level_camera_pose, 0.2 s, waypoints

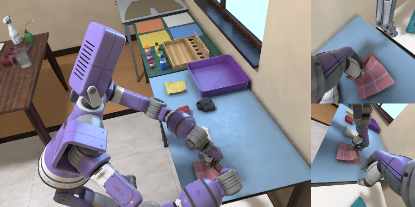R 156 1007 575, -2 100 -4, 30 4 95, 31, tips 15 24 124, 21 70 125, 4 70 125, -13 70 122. L 119 1062 721, -24 97 -4, -96 -24 -14, 0, tips 15 -46 121, 21 -58 126, 4 -55 124, -13 -51 122. Base. Camera 1876, -9 66 75, 99 13 0
R539752394498600496530504595031t500500500i500500500m500500500r500500500 L530765430476597496404476486000t500500500i500500500m500500500r500500500 B500500500

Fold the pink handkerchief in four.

Ri500499500m500499500r500499500 L532767430471596496405471486000t501495499i499511496m500502499
